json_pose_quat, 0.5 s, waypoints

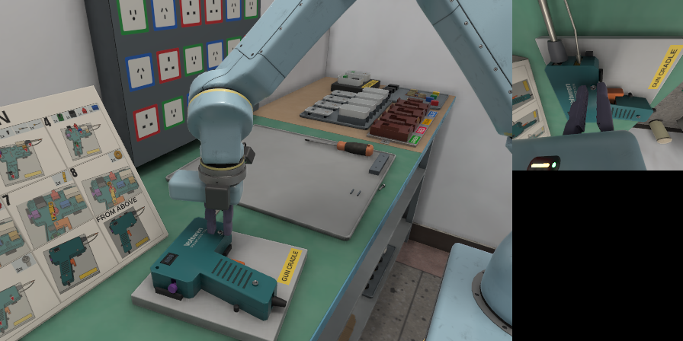R 495 184 68, 0 0 -100, -90 -43 0, 14. Base. Camera 199 555 414, 48 -75 -46, -84 -55 1
{"arm": {"position": [0.495, 0.184, 0.068], "rotation": [0.000, 0.846, -0.533, 0.002], "gripper": 0.014}, "base": [0.000, 0.000, 0.000]}

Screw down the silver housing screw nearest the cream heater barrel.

{"arm": {"position": [0.501, 0.180, 0.068], "rotation": [0.000, 1.000, -0.018, 0.003]}}
